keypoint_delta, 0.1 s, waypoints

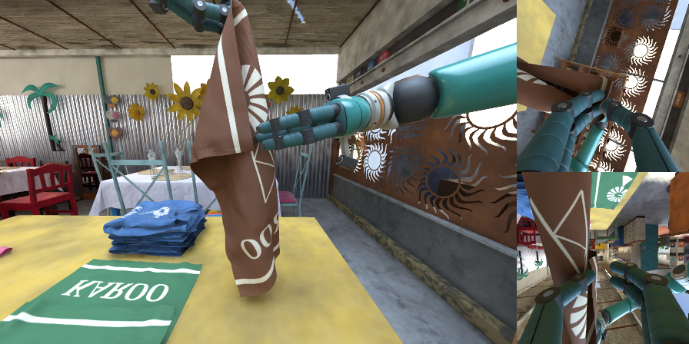R 14 -9 260, -96 23 -13, 13 1 -99, 19, tips 0 -19 145, 12 18 146, -12 17 146. L -44 -204 313, 89 37 28, 30 -92 25, 0, tips 0 3 146, 12 -5 147, -12 -5 148. Base. Head 0 10. Camera 1098, 0 17 98, 100 0 0

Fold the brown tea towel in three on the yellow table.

R498502503501500496500499505t500500500i500500500m500500500 L501500499500495501497504499t500474483i500521489m500524487 B500500500 E500503
